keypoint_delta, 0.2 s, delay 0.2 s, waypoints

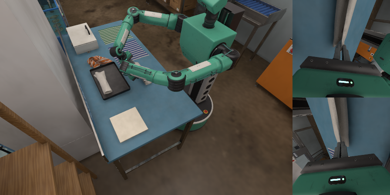R -121 896 1032, 54 79 29, -70 61 -37, 2. L -37 895 866, 54 79 30, 70 -62 36, 6. Base. Camera 967, -1 80 60, 100 1 0

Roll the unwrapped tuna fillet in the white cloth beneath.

R482528490514484509510492507 L482528491508489504516487508 B500500500
